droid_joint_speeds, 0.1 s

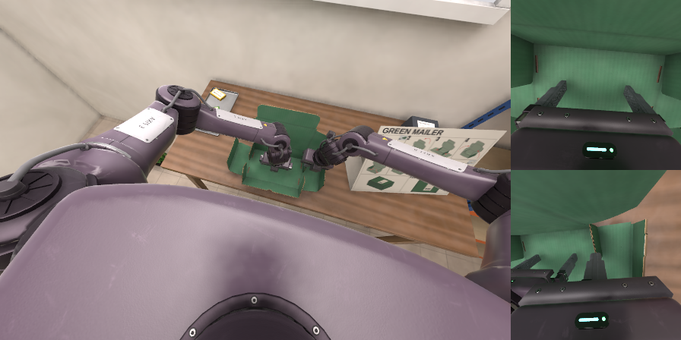R joints 68 39 -100 95 -50 -22 136, 488 -106 899, 23 19 -96, 4 -98 -18, 0. L joints 67 14 -109 79 -55 -32 153, 473 27 842, 27 2 -96, 3 -100 -1, 110. Torso joints 869. Base. Camera 113 15 1557, 40 12 -91, 28 -96 0

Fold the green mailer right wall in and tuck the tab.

[0.00, 0.02, 0.00, 0.02, 0.01, 0.00, 0.00, 1.00, 0.21, 0.16, -0.14, 0.46, -0.08, -0.20, 0.40, 0.37, 0.001, 0.000, 0.000, 0.00]
